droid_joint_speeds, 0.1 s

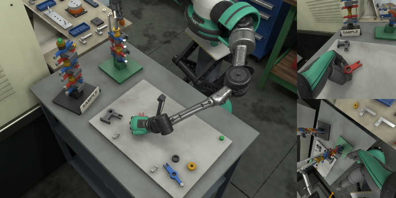R joints 1 76 30 119 121 -81 105, 404 -236 247, -2 99 -17, 40 -15 -90, 96, tips 15 -12 123, 21 106 124, 4 106 125, -13 107 122, -28 104 102. L joints 87 52 -87 58 131 -66 -35, 591 285 35, -30 -37 -88, -79 61 1, 15, tips 15 -25 124, 15 -66 125, 7 -44 67, -10 -41 60, -21 -40 54. Torso joints 230. Base. Camera 918 925 1079, -31 -55 -77, -86 50 -1

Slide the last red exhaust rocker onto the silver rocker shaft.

[0.00, -0.01, 0.01, 0.00, -0.01, -0.01, 0.00, 0.00, 0.000, 0.000, 0.000, 0.000, 0.000, 0.000, 0.000, 0.000, 0.000, 0.000, 0.000, 0.000, 0.000, 0.000, 0.000, 0.10, 0.04, 0.03, 0.07, -0.05, -0.07, 0.11, 1.00, 0.000, 0.000, 0.000, 0.000, 0.000, 0.000, 0.000, 0.000, 0.000, 0.000, 0.000, 0.000, 0.000, 0.000, 0.000, 0.000, 0.000, 0.000, 0.00]
